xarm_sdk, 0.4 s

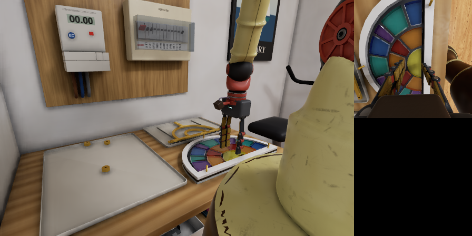R 310 -382 56, 0 0 -100, -93 36 0, 53. Base. Camera 92 251 361, 57 -76 -30, -80 -60 0
arm.set_servo_cartesian([310.2, -382.0, 56.4, -179.8, 0.1, -111.3])
arm.set_gripper_position(343)
base.move(0.0, 0.0, 0.0)

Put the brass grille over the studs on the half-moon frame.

arm.set_servo_cartesian([391.8, -422.4, 75.0, -179.9, 0.1, -110.8])
arm.set_gripper_position(596)
